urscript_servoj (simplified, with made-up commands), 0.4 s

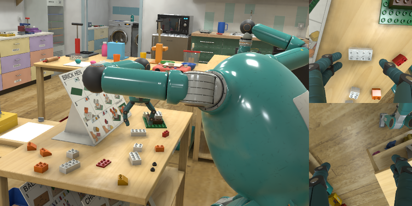R joints 129 145 -73 130 117 -107 -72, 248 -462 944, 0 1 -100, 0 100 1, 126, tips 0 -75 146, 12 74 147, -12 74 147. L joints 112 56 -72 116 -90 90 -50, 449 82 780, 0 0 -100, -71 -71 0, 80, tips 0 49 146, 12 -48 146, -12 -47 146. Torso joints 314. Base. Camera -402 1117 1251, 58 -77 -28, -79 -61 5
right: servoj([2.2519, 2.5263, -1.2771, 2.2719, 2.0402, -1.8634, -1.2570])
right: rq_move(0)
right: set_thumb([0.000, -0.075, 0.146])
right: set_index([0.012, 0.074, 0.147])
right: set_middle([-0.012, 0.074, 0.147])
left: servoj([1.9535, 0.9830, -1.2544, 2.0246, -1.5628, 1.5631, -0.8728])
left: rq_move(94)
left: set_thumb([0.000, 0.049, 0.146])
left: set_index([0.012, -0.048, 0.146])
left: set_middle([-0.012, -0.047, 0.146])
set_torso([0.314])
set_base([0.000, 0.000, 0.0000])

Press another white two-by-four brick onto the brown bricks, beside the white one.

left: servoj([1.9410, 0.9797, -1.2611, 2.0238, -1.5782, 1.5543, -0.8740])
left: set_middle([-0.012, -0.048, 0.146])
